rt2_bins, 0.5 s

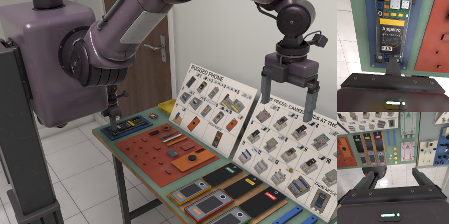R 427 -445 453, 0 0 -100, 0 -100 0, 110. L 350 419 34, 0 0 -100, 1 -100 0, 0. Base. Camera -194 -896 838, 48 74 -47, 82 -57 -6

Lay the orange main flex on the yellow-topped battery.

0 128 127 128 128 128 128 0 167 73 132 126 129 128 204 128 128 128
